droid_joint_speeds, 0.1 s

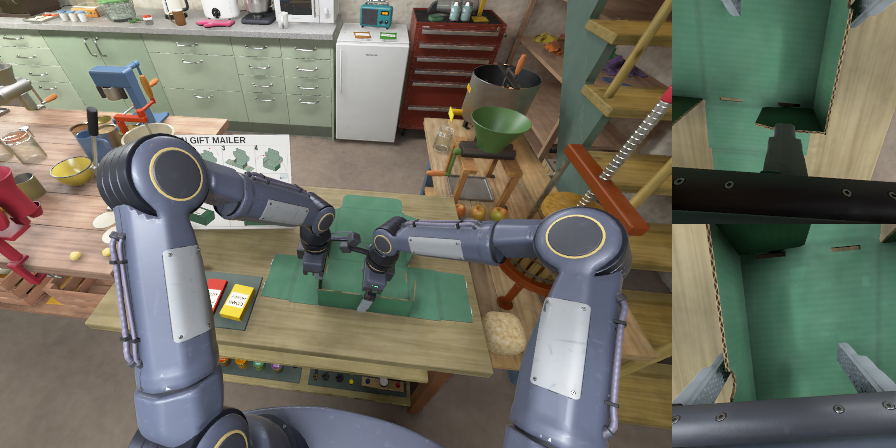R joints 0 62 31 90 -50 48 -37, 480 27 44, -2 21 -98, 100 7 0, 110. L joints -3 41 8 101 -35 47 -51, 473 147 86, 0 0 -100, -100 -7 0, 0. Torso joints 525. Base. Head 11 47. Camera 52 16 739, 67 14 -73, 20 -98 0

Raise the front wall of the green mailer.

[-0.02, 0.18, -0.13, -0.04, -0.09, -0.17, 0.03, 0.00, 0.00, 0.00, 0.00, 0.00, 0.00, 0.00, 0.00, 1.00, 0.000, 0.000, 0.000, 0.00, 0.00, 0.00]
